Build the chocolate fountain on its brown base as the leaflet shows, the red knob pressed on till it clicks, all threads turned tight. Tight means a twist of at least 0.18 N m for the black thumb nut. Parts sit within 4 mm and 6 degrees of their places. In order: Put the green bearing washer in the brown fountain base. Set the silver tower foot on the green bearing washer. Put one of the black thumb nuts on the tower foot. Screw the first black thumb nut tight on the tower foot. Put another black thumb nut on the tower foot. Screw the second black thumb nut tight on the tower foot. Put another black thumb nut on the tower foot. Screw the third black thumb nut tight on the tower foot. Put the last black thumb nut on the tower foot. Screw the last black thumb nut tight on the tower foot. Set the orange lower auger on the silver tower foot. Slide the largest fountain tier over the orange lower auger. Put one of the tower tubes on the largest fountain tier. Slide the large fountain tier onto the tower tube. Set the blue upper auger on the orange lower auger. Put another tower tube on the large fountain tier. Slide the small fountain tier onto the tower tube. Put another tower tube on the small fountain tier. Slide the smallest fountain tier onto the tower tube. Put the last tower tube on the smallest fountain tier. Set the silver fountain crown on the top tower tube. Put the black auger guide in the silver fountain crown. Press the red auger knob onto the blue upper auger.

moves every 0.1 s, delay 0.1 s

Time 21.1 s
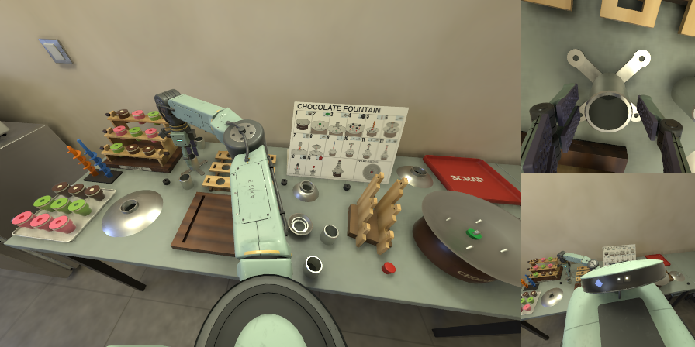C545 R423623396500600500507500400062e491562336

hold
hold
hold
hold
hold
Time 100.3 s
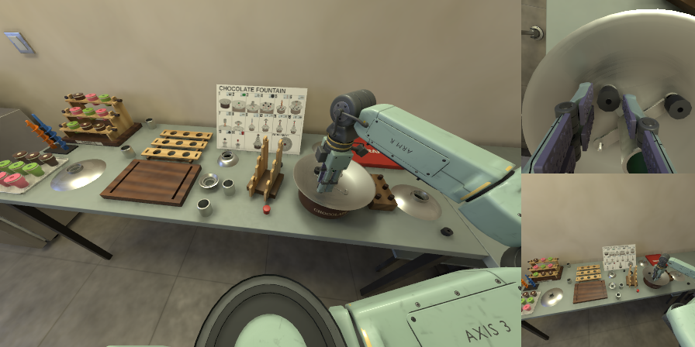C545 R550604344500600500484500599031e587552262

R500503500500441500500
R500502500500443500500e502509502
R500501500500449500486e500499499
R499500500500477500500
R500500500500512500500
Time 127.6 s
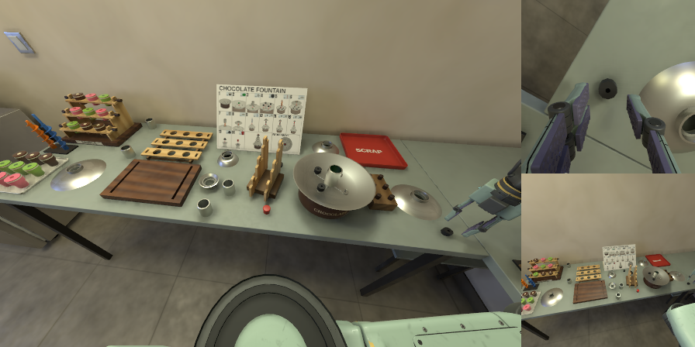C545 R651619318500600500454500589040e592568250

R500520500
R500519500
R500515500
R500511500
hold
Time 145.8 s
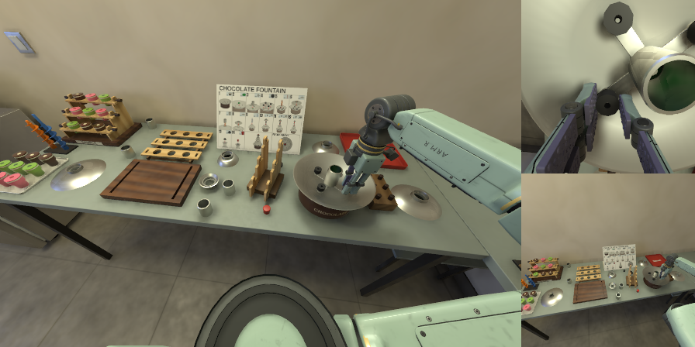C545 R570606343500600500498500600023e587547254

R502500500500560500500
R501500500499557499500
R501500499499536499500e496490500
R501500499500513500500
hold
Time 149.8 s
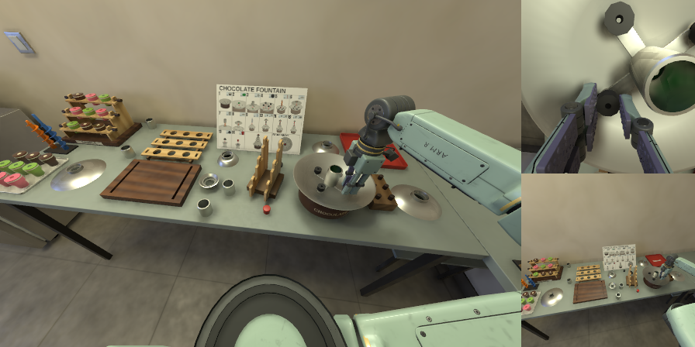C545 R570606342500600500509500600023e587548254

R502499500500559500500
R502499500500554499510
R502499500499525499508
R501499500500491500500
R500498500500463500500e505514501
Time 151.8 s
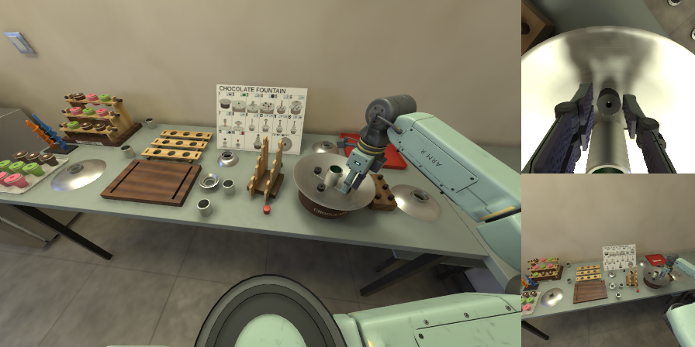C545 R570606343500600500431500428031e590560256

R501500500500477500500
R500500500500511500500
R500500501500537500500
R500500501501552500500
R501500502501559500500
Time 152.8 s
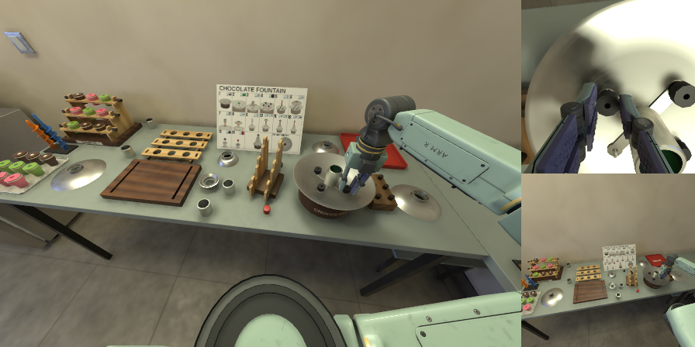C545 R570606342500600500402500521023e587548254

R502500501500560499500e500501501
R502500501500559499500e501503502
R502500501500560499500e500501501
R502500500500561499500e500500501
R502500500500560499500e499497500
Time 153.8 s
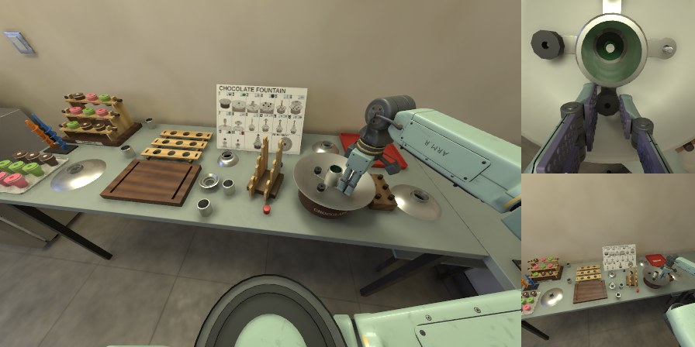C545 R570606343500600500578500562023e586546254

hold
hold
R501499499500490500510
R501499499500477500508e504511501
R501497499500461500500
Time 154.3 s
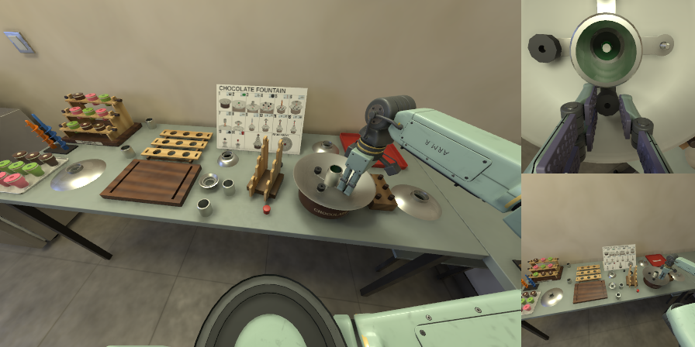C545 R570606343500600500578500563023e586545254

R500495500500447500500
R500495500500442499500
R500496500500441499500
R501498500500442500500
R500499500500441500500
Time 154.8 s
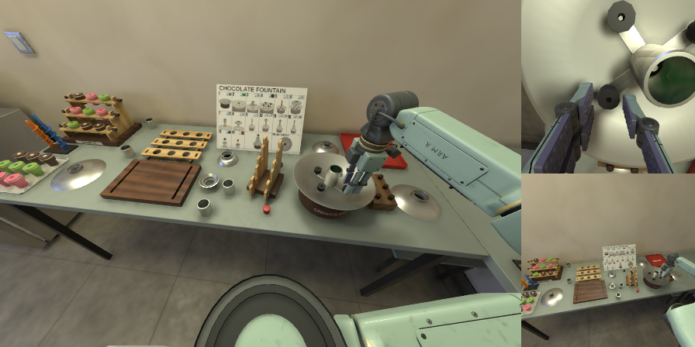C545 R570603342500600500484500599031e588552254

R500500500500441500500
R499500500500441500500e501504501
R500501501500441500500
R500501500500442500500
R500503501500441500500e500500500
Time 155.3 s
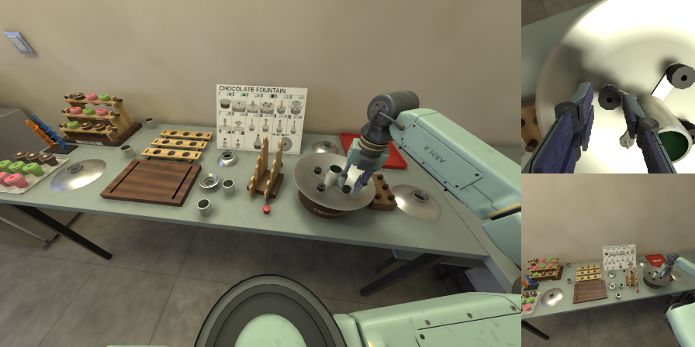C545 R570603342500600500408500540031e590558255

R500505500500442500500e499495498
R500505499500442500500
R500504500500441500500
R499502501500440500500e500500500
R500501500500447500485
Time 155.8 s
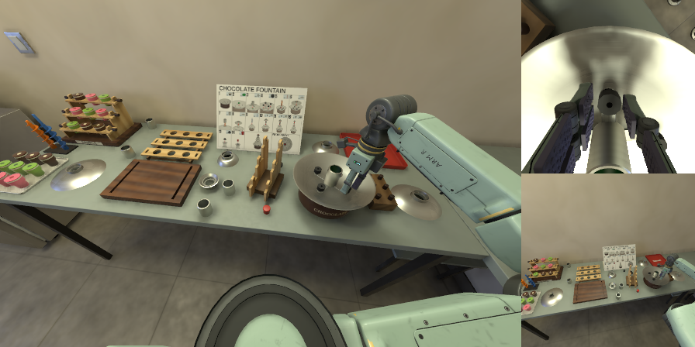C545 R570606343500600500431500428031e590561256

R500500499500477500500
R500500500500511500500e499494498
R500500501500537500500
R500500501500552500500
R501500501500559499492
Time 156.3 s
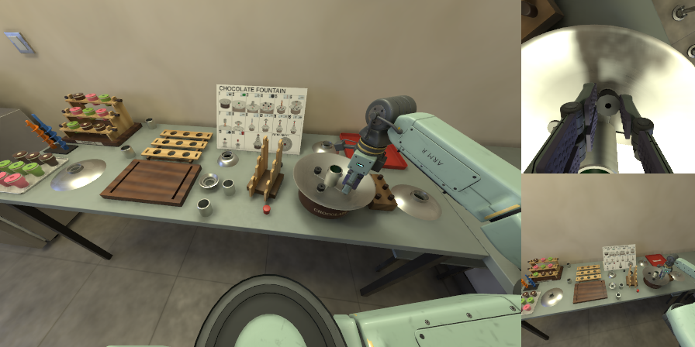C545 R570606342500600500430500429023e590558255

R501500501500561499500
R501500501500560499500
R501500501500560499500
R501500501500560499500e496489499
R501499501500560499500e499498500
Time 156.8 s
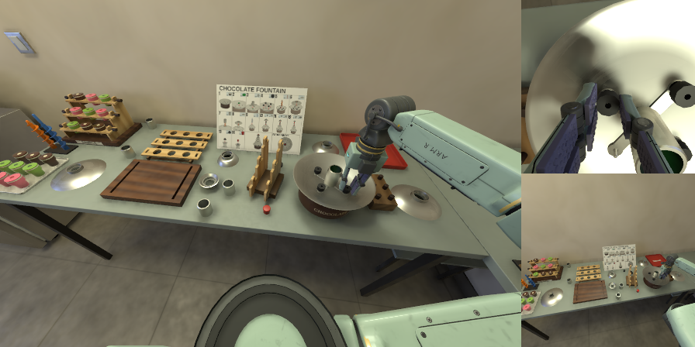C545 R570606342500600500402500521023e587549254

R501499501500561499500
R502499501500561499500e500499501
R502499501500560499500e500500501
R502499501500561499500e500500501
R502499501500559499500e500499501
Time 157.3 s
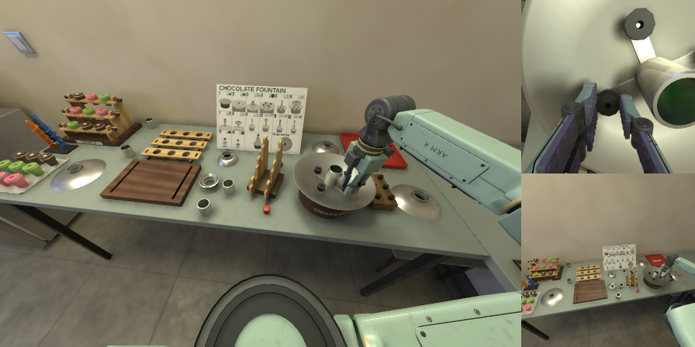C545 R570606342500600500487500599023e587548254

R502499500500559499500
R502499500500561499500e499498501
R502499500500554500510
R502499500500525500508e500501501
R501499500499490499500
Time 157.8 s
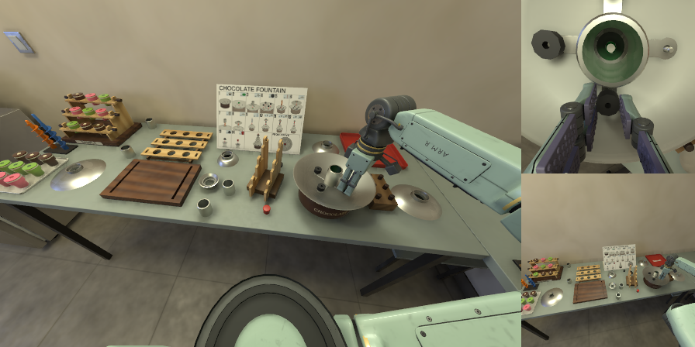C545 R570606342499600500574500567024e587547254

R500498500500466500500
R500496500500454500500
R501494499500449500500
R500495500500449500500
R500498500500448500500e504515503
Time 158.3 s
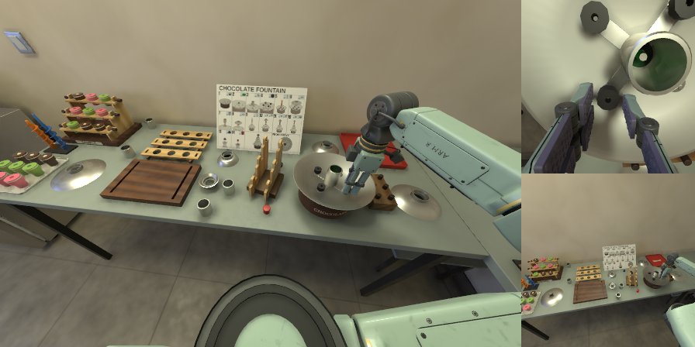C545 R570604342500600500514500599031e588551254

R500500500500448500500
R500500500500448500500
R500500500500449500500e501503500
R500500500500447500500e500498498
R500500500500447499500
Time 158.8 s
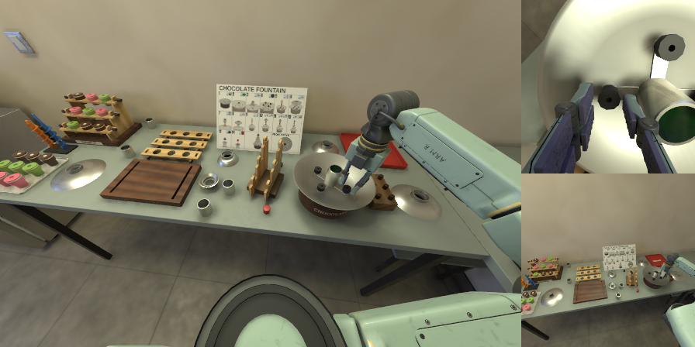C545 R570603342500600500425500566031e590557255

R500501500500448500500
R500503501500448500500e500499499
R500505501500448500500
R499506500500453500486
R499505500500481500500
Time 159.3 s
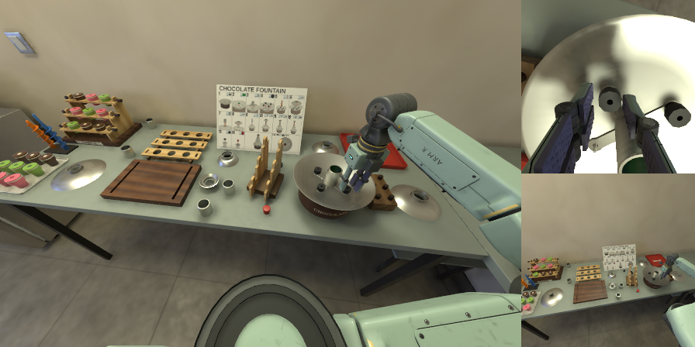C545 R570605343500600500403500475031e590558256

R500502500500512500500
R502500500500535500500
R502500500500548500500
R502500500500553499500
R502500500500553499492
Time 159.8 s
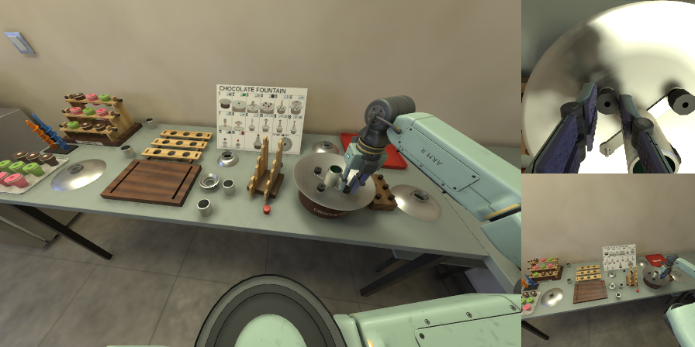C545 R570606343500600500402500518023e590557255

R502500500500553500500
R502500500500554500500
R501500500500553499500
R501499500500553499500
R501499500500553500500e499497500
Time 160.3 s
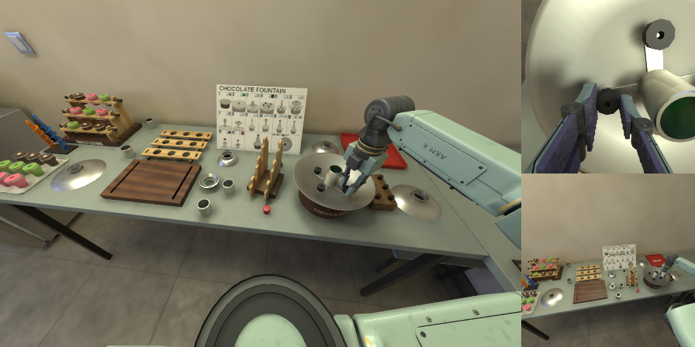C545 R570606343500600500452500587023e588549254

R500500500500493500500e501502500
hold
hold
hold
R499500500500500500504
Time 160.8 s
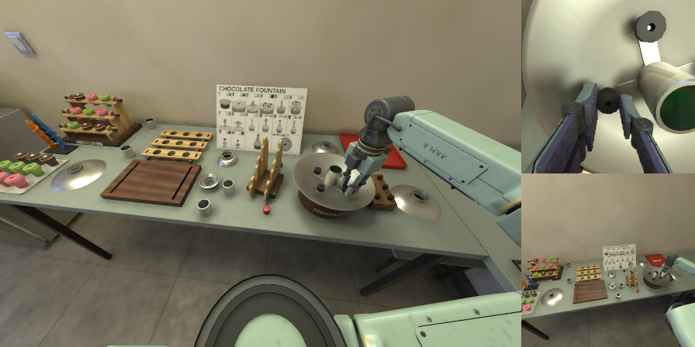C545 R570606343501600500463500593023e587548254

R499500500500501500490
R499500500500509500500
R499500500500519500500
R499500500500521500500e500502501
R499500501500518500500e504511501
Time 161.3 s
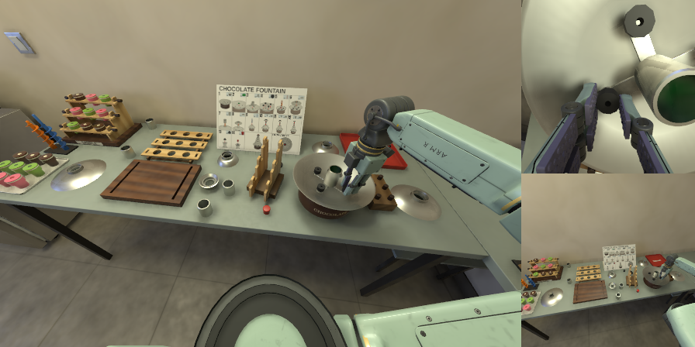C545 R570606343501600500480500598023e587547254

R499500501500512501500
hold
hold
R500500500500500500500
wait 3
R500500500500500500510
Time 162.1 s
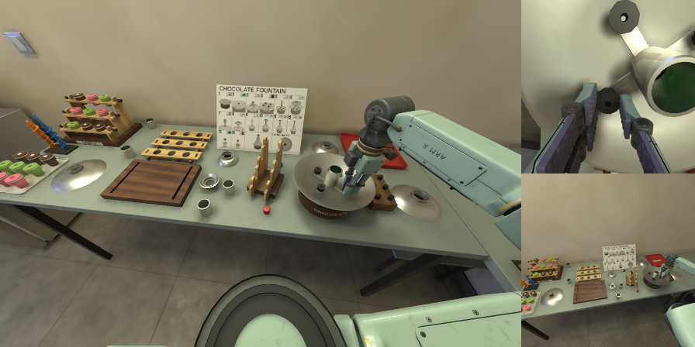C545 R570606342501600500493500600023e588549254

hold
hold
hold
R500500500
R499492500500501500500
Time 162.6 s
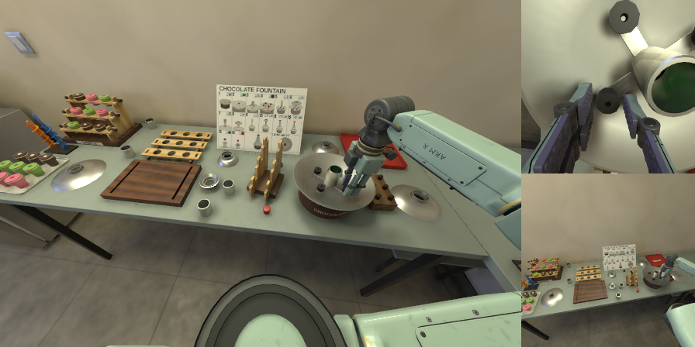C545 R570606342501600500493500600033e588549254

R499481501500501500507
R499470502500499500500
R498463503500496500500
R494466511500492500500
R488472524500488500500
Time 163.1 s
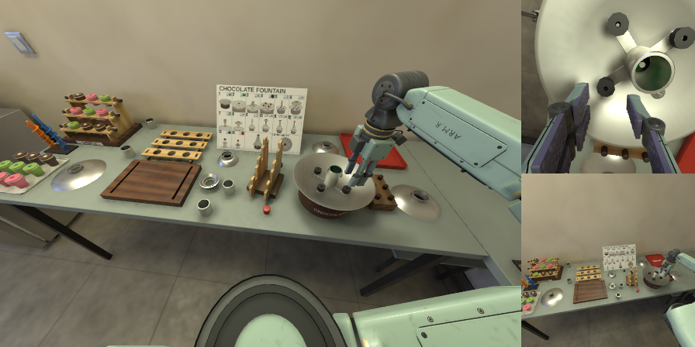C545 R570594343501600500491500600040e586544255

R481483537500485501500
R477493545500483501500
R475502548500484500500
R474506548500484500500
R472510547500484501500
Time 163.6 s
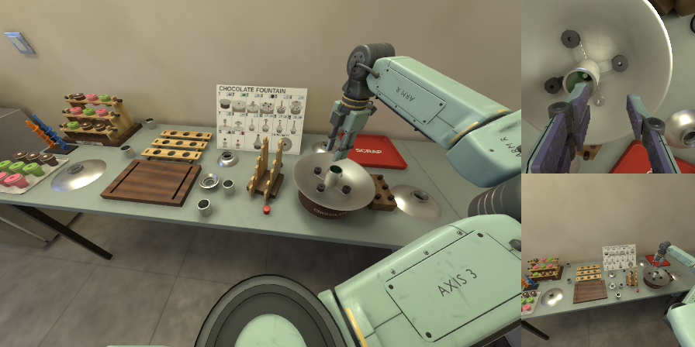C545 R559586363499600500464500593040e580542277

R472513546500484501500
R469516544500483501500
R467519542500482501500
R464522537500481501500
R461525532500481500500
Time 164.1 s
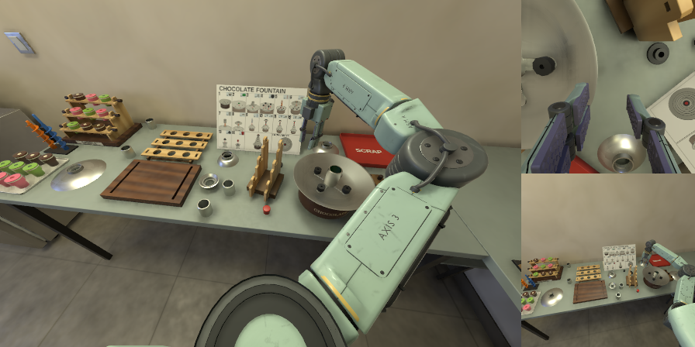C545 R541594389497600497434501575040e567548303

R460526528501481500500
R459527525502482500500
R459528524502483499500
R458527524502484499500
R458527522502485499500
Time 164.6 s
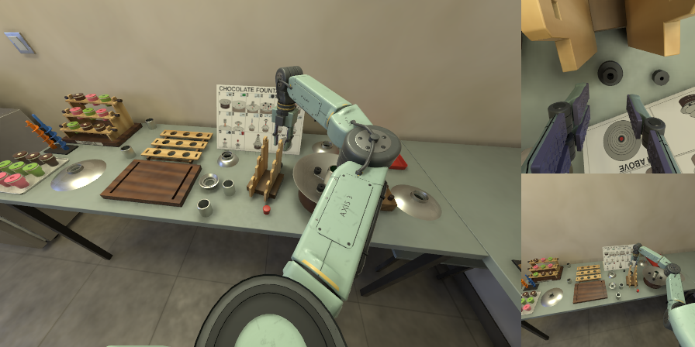C545 R518608404499600497412500548040e552556320

R462525521503488499500
R469520517502491500500
R477515512502494500500
R487509507501497500500
hold
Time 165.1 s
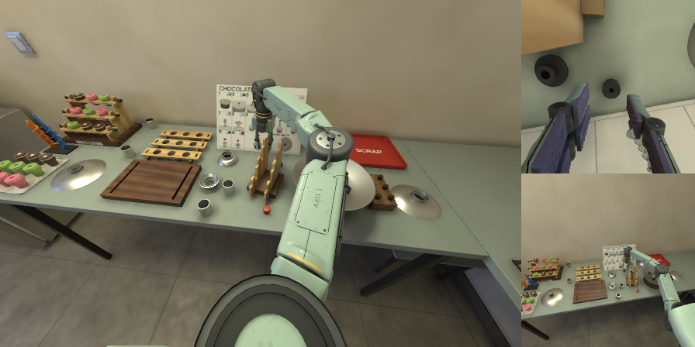C545 R501619412500600499405500532040e538563329

hold
hold
hold
R500508500501500500500
R501516499
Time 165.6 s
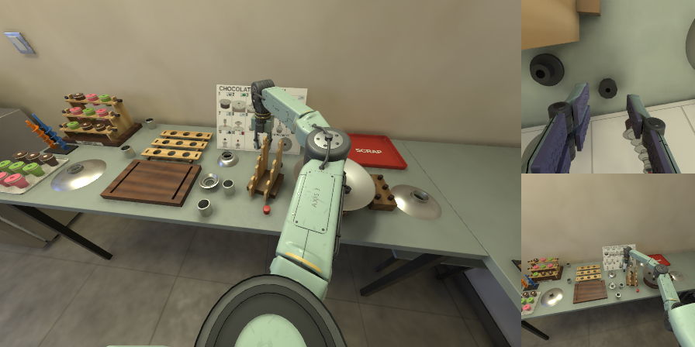C545 R501620413500600500405500531040e537564330

R501519499
R501519500500500501500
R500515500
R500511499
hold
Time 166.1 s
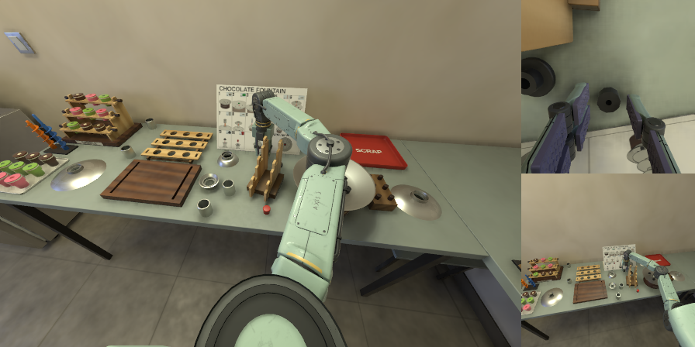C545 R501629412499600500405499531040e539568330

R500502500
hold
R500500501500500500475
hold
hold
hold
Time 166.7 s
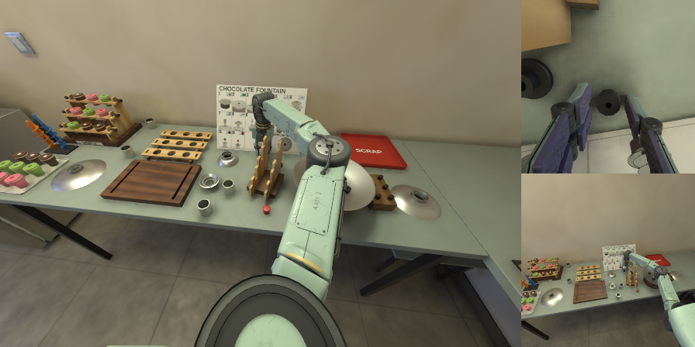C545 R501630413499600500405499531033e539569330

hold
hold
hold
hold
hold
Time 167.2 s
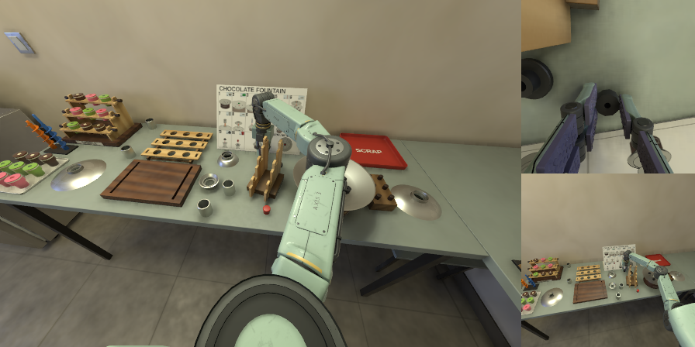C545 R501630412499600500405499531023e539569330

hold
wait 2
R500489500
R501478499500499500500
R505467497500495500500
R511464495500490499500
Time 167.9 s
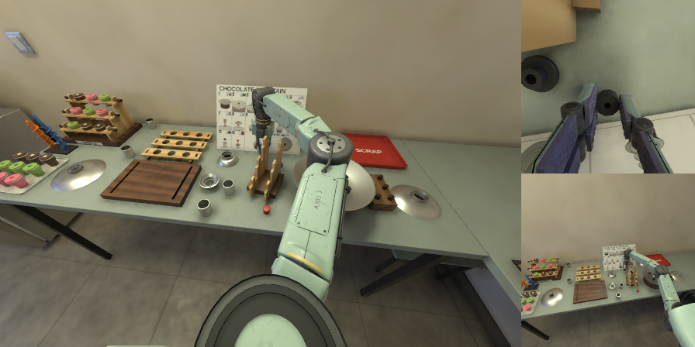C545 R502624412499600501405499530023e539566330

R522465490501486500500
R532470485501483500500
R540476482500482500500
R542481480499481500500
R543484479498482500500
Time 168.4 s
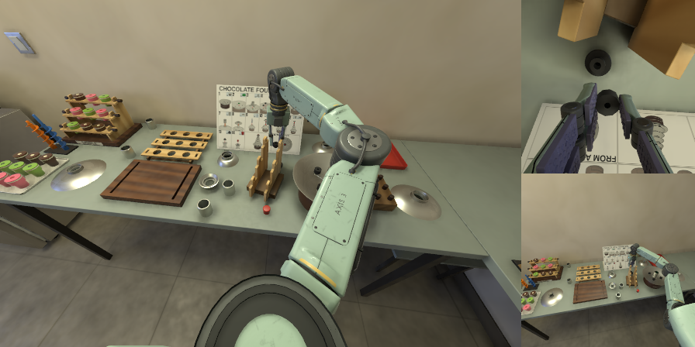C545 R515608406500600502400500504023e550558322

R545484478498482500500
R545483478498482500500
R544482477498482499500
R543481476497482499500
R541482475497482499500e517496479
